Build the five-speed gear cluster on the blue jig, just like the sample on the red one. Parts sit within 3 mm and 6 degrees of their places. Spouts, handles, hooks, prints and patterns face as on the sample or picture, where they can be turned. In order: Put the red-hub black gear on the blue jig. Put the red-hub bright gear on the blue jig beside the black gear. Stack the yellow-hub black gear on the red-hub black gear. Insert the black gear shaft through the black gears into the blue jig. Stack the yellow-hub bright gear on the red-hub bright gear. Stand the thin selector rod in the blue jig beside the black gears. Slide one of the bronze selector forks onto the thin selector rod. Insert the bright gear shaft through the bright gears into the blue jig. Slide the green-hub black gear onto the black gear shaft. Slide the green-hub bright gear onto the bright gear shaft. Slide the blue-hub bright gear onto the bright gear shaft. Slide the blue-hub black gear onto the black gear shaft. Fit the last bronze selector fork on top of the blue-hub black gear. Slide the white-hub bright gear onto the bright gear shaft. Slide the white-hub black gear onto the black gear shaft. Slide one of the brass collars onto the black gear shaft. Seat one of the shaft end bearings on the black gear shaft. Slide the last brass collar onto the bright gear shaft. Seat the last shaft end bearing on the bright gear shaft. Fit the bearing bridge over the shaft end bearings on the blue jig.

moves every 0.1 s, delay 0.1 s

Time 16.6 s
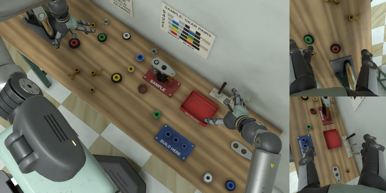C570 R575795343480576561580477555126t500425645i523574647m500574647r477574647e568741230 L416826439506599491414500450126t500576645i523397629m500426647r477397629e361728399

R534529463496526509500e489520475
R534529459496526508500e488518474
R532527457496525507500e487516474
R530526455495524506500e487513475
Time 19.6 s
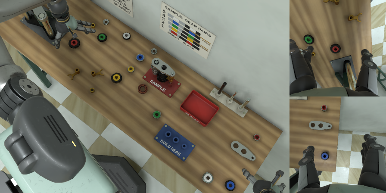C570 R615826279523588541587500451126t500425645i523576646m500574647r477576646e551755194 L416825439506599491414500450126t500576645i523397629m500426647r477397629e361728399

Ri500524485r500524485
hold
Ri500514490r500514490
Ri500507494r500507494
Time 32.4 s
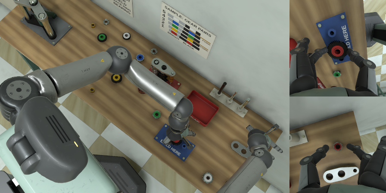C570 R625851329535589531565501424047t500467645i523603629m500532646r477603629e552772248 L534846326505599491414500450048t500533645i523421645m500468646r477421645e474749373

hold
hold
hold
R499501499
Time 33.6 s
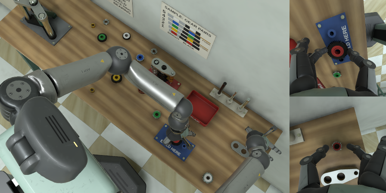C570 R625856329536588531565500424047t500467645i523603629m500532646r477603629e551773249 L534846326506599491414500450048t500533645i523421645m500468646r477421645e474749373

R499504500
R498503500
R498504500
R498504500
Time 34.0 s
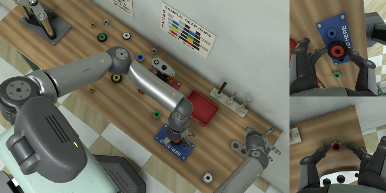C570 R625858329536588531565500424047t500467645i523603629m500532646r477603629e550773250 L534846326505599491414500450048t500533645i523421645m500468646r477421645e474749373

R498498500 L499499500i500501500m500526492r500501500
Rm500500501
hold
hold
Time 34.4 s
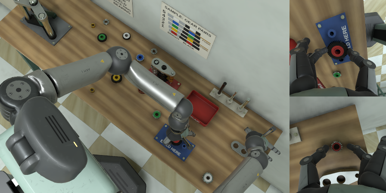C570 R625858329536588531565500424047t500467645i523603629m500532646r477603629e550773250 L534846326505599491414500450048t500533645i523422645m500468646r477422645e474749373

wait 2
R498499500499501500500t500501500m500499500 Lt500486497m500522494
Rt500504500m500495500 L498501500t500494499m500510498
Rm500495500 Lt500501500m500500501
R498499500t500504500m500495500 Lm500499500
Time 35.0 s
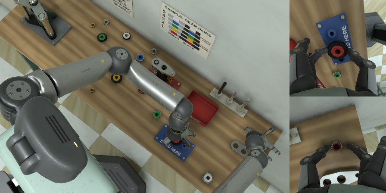C570 R625858329536588530564500423046t500468645i523603629m500531647r477603629e550773251 L534846326505599491414500450048t500534645i523422645m500468646r477422645e474749373

Rt500504500m500495500
Rt500504500m500495500 Lt500501500m500499500
Rt500504500m500495500 Lt500502500m500498500
Rt500504500m500495500 L499498500t500506500i500494497m500494500r500494497
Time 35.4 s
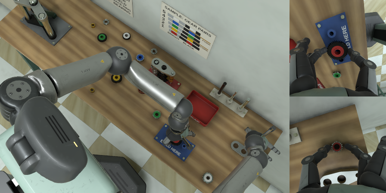C570 R625858329536588530564500423036t500472645i523603629m500525647r477603629e550773251 L534846326505599491414500450052t500535645i523422645m500466647r477422645e474749373

Rt500504500m500495500 L498491501t500510500i500485492m500491500r500485492
Rt500504500m500495500 L496485504t500508500i500483491m500493500r500483491
Rt500504500m500495500 L486486514499499499500t500505500i500484490r500484490
Rt500504500m500495500 L476490526498497498500i500489492r500489492
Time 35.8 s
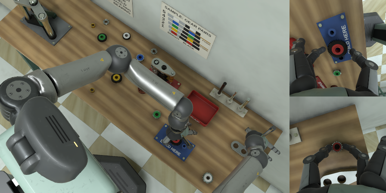C570 R625858329536588530564500423027t500476645i523603629m500520647r477603629e550773251 L533843327505599491414500450067t500543645i523410639m500458647r477410639e474748375

Rt500502500i500499501m500496499r500499501 L468494536496496498500i500493494r500493494
Rt500508497i500496503m500487495r500496503 L463497540495496498500e454498542
R496494500t500513495i500494505m500478490r500494505 L462499541495496497500e449497540
R493488500500499500500i500494505m500480491r500494505 L463500541496495497500i500497497r500497497e446498535
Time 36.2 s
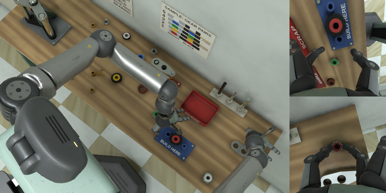C570 R625858329536589530564500423023t500477645i523602630m500518647r477602630e550773251 L521840341509599487416500445069t500544645i523400631m500457647r477400631e458747391

R481484500500495500500t500507498i500494505m500488496r500494505 L463501540496495497500e445499529
R467484500500490500500t500506499i500494505m500490497r500494505 L463500539495495497500e444496524
R457485499500485500500t500506498i500493505m500489496r500493505 L462501541495495497500i500496496r500496496e443494520
R451486500500480500500t500509497i500493504m500486495r500493504 L462501541496495497500e445494515
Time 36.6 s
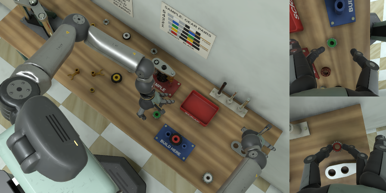C570 R617853329533589532570500428022t500478645i523595636m500517646r477595636e549775243 L506841358515597481421501439069t500544645i523400632m500457647r477400632e433746405

R448488501500478500500t500511496i500494504m500484493r500494504 L462501541496495497500e445493511
R449489501500478500500t500512496i500493504m500482493r500493504 L464501540496496496500e448491507
R448490501500478501500t500513495i500493504m500479491r500493504 L464501540496495496500e451490503
R448490501500478501500t500515494i500495502m500477490r500495502 L463502540496495497500e454490500
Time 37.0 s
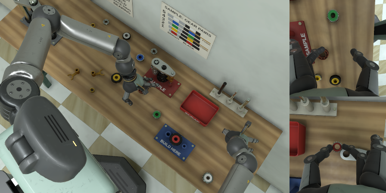C570 R596847330523589541588499453022t500478644i523587641m500517646r477587641e547778232 L490841376522595477425501434069t500544645i523400631m500457647r477400631e409742410

R448490501500477501500i500496502r500496502 L463503541496495497500e460490498
R449490501500477501500t500514495i500496501r500497501 L464505539496495496500
R449490501500478501500i500496502r500496502 L466509537496495496500
R449490501500478501500 L470513532497495496500
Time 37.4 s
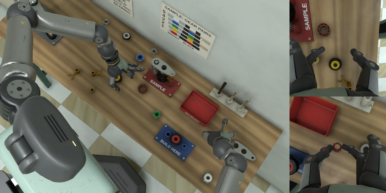C570 R573843331507589546599500484021t500478644i523580644m500517646r477581644e546778226 L475843394529592473430500428069t500544645i523400631m500457647r477400631e390738409

R449490501500478501500 L479514523497495496500
R450491501501478500500 L488514512497496496500
R449492501500478500500 L495509504
R450494501500478501500t500512496m500481492e502500511 L499502500500499499500
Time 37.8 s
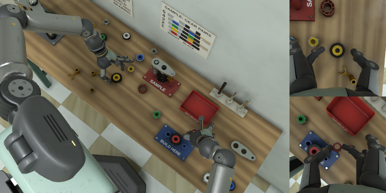C570 R550839332492588546599500517021t500478644i523578645m500517646r477578645e545779226 L465849405536588470435500424070t500544645i523400631m500457647r477400631e382738407

R452498502500478501500t500513495m500479491e507494512 L501499499
R457503501500478501500t500512496m500481492e511490513
R470507500500478501500t500510497m500483494e511490515
R484511499500480500500t500512496m500481492e507494515
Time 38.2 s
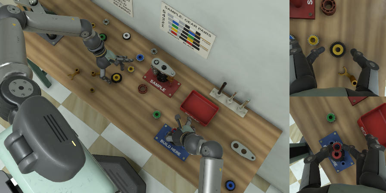C570 R529838333477588541588501548021t500478644i523578645m500517646r477578645e548777230 L465850405537588470436501423070t500544645i523400631m500457647r477400631e382739407

R494507499500488500500t500514495m500479491
R498502499t500509497m500485494
Rt500505499i500499500m500490497r500499500
hold
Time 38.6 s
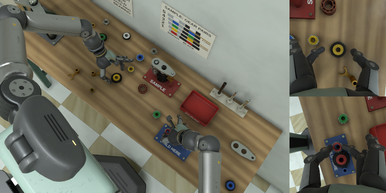C570 R525842333470588535577501564022t500478644i523578645m500517646r477578645e549776234 L465850405537588470436501423070t500544645i523400631m500457647r477400631e382739407

Rt500506498
Ri500501500r500501500
L501499498
R500499500
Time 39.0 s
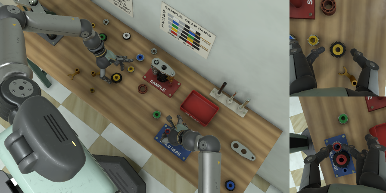C570 R525842333470588535577501564023t500478645i523577645m500517647r477577645e549776234 L465850405537588470436501423070t500544645i523400631m500457647r477400631e382739407

L501499498
hold
hold
hold
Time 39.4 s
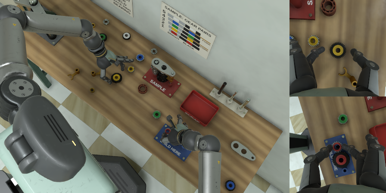C570 R525841333470588535577501564022t500478645i523578645m500518647r477578645e549776234 L465850405537588470436501423070t500544645i523400631m500457647r477400631e382739407

R501503498 L499505498t500497500i500498498m500504500r500498498
R502508498 L499510498t500495500m500505500
R501511497 L500511499m500505500
R501511498 L500509499t500495500i500497497m500505500r500497497
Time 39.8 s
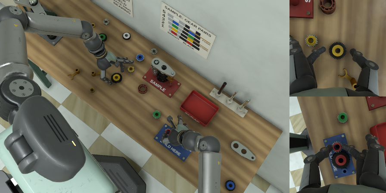C570 R525844333470588536577501564022t500478645i523578645m500518647r477578645e549776234 L465853405537588470436501423064t500542645i523401632m500461647r477401632e383740407

R501509498 L499507499t500495500m500505500
R500506498 L500504499t500495500m500505500
R499503498 Lt500495500m500505500
Lt500495500m500505500
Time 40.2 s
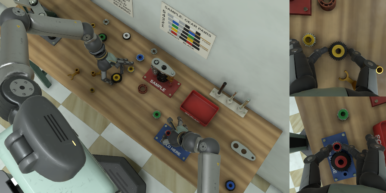C570 R525848332470588535577501564022t500478645i523578645m500518647r477578645e548778234 L465856405537588470436501423052t500537645i523401632m500467647r477401632e385742407

L500500499t500495500m500505500
Lt500495500m500505500
Lt500495500m500501500
Lt500499500m500502500
Lt500493498i500498498m500511497r500498498
L500499499t500487497i500501501m500521494r500501501
L500494499t500483496i500504503m500525492r500504503
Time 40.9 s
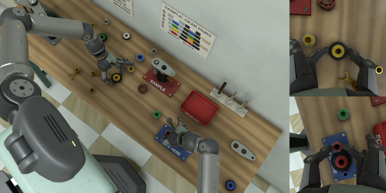C570 R525848332470588535577501564022t500478645i523578645m500518647r477578645e548778234 L465856405537588470436501423045t500534645i523402633m500471646r477402633e385742407

L499487499t500483496i500506504r500506504
L500481499500500500500t500482496i500506504m500524492r500506504
L500480499i500507504r500507504
L500486499i500507504m500525492r500507504
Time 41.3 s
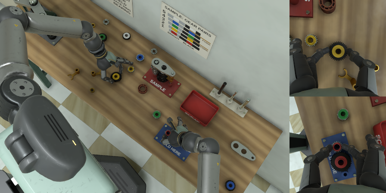C570 R525848332470588535577501564023t500478645i523578645m500518647r477578645e548778234 L465851405537588470436501423043t500533645i523408637m500472646r477408637e383740407

Li500507504r500507504
Li500507504r500507504
Li500507504r500507504
Rt500505498m500493497 L501498498i500507503r500507503
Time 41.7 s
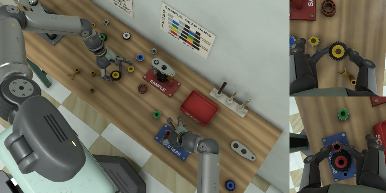C570 R525848332470588535577501564023t500478645i523578645m500518647r477578645e548778234 L465848405537588470436500423043t500532645i523415642m500472646r477415642e382739407

R500500499t500502499m500497499 L505493492
Rt500499500m500501500 L511489486500502500500e507497503
L520487477e512498504
Rt500499500m500501500 L527488469500502500500
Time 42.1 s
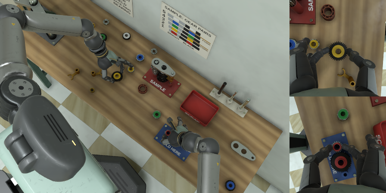C570 R525848332470588535577501564024t500477644i523578645m500518647r477578645e548778234 L468846402536588469435500424043t500532645i523422645m500472646r477422645e382738407

Rt500499500m500501500 L531488463500502500500
Rt500497500m500503500 L533489462500502500500
Rt500492500i500508496m500508500r500508496 L533489461500502500500
Ri500514492m500508500r500514492 L533489461500503500500e530508503
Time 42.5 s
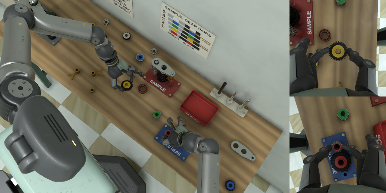C570 R526848332470588535577501564029t500475645i523578645m500521647r477578645e548777234 L483841386535588468433500426043t500532645i523423645m500472646r477423645e393741409

R500492499t500496500i500514492r500514492 L534490461e535506503
R502484497t500499500i500513491m500503500r500513491 L533491461500502500500
R512481493i500512491r500512491 L533490460500502500500
R525482489i500510492r500510492e515481492 L533490461500502500500
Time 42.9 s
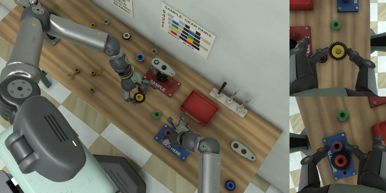C570 R526845332470588535577501564041t500469645i523592637m500528647r477592637e549777233 L495838371534588467430500428043t500532645i523423645m500472646r477423645e404743409

R536486484e519475488 L534490462500502499500
R544490480e516477487 L534490460500502499500
R546494479e511483488 L533491461501502500500
R546496480e509485491 L533491461501502500500
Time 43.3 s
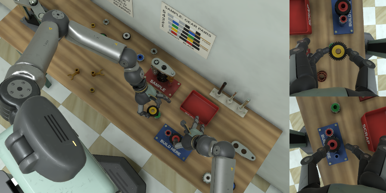C570 R543839325470588536577501564041t500469645i523602630m500528647r477602630e556766227 L512834352533588466428500431043t500532645i523423645m500472646r477423645e426748406

R543497481 L533492462500502500500
R539497483 L532494462500502500500
R529498487 L530498464500502499500e541505479
R519499491 L527503468500502499500e537504479
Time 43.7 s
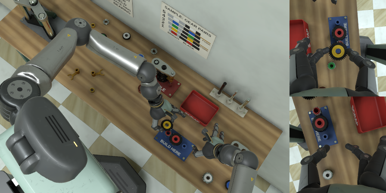C570 R560838318470588536577501564041t500469645i523602630m500528647r477602630e559762224 L525831337532588466426500433043t500532645i523423645m500472646r477423645e440750400

R509499495 L518508478500502500500
R502499498500500500500 L509511488500502500500
R498499501 L502507496
R497499501
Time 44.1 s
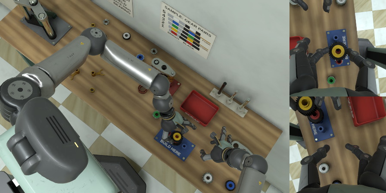C570 R566838315469588536577501564041t500469645i523602630m500528647r477602630e559761224 L534835327531588465424500435043t500532645i523423645m500472646r477423645e452752393

hold
hold
hold
hold
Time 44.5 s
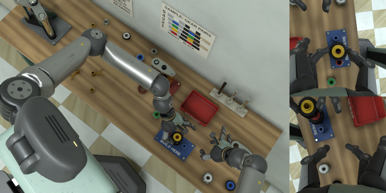C570 R566838316469588536577501564041t500469645i523602630m500528647r477602630e559761224 L534835327531588464424500435043t500532645i523423645m500472646r477423645e452753393

R498499500
R497499501 L497498501
hold
hold
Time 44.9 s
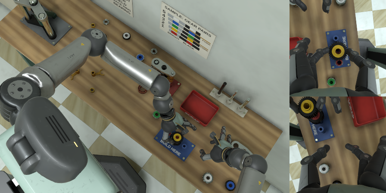C570 R566838316469588536577501564041t500469645i523602630m500528647r477602630e559761224 L534835327531588464424500435043t500532645i523423645m500472646r477423645e452753393

L499499500
hold
L499501500
L499505499
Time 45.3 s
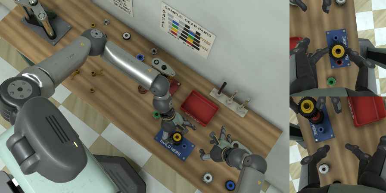C570 R565838316469588536577501564041t500469645i523602630m500528647r477602630e559761224 L534835327531588464424501435043t500532645i523423645m500472646r477423645e452753393

L499509499
L498510500
L498509501
L498507501
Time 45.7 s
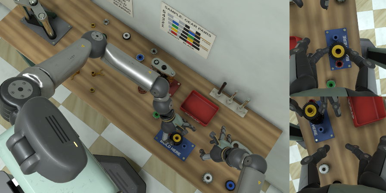C570 R565838316469588536577501564041t500469645i523602630m500528647r477602630e559761224 L534840327531588464424500435043t500532645i523423645m500472646r477423645e452755392

L499504501
hold
hold
L498499500
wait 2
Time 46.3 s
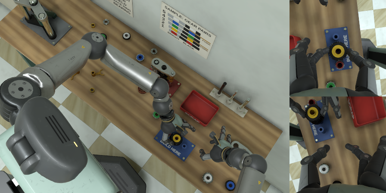C570 R565838316469588536577501564041t500469645i523602630m500528647r477602630e559761224 L534842327531588464424500435043t500532645i523423645m500472646r477423645e452756391

Rm500501500 L498500500t500487497m500519495
Lt500496499m500507499
R499499501501501500500 L499500500t500501500m500499500
hold
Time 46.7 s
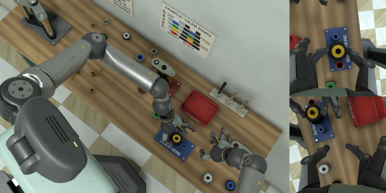C570 R565838316469588536577501564042t500469645i523602630m500529647r477602630e559761224 L534842327531588464424501435044t500533645i523423645m500471647r477423645e451756391

R498499501500502500500
R498498502500503500500 Lt500501500m500499500
R499498502501503500500 Lt500503500i500498499m500497500r500498499
R499498503501505501500 L498498500t500507500i500491495m500492500r500491495
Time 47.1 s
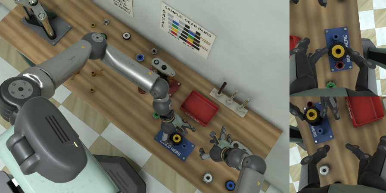C570 R566838317471588538579500561042t500469645i523602630m500529647r477602630e559761223 L535842327531588464424500435049t500535645i523422645m500469647r477422645e452756391

R499498506502510502500 L497491501t500509500i500486493m500491500r500486493
R499497512504516502500 L496484505t500506500i500482490r500482490
R500495521506522502500 L488481515500499500500t500503500e488487514
R501493532507526503500 L477481526500498500500i500490492r500490492e476485521
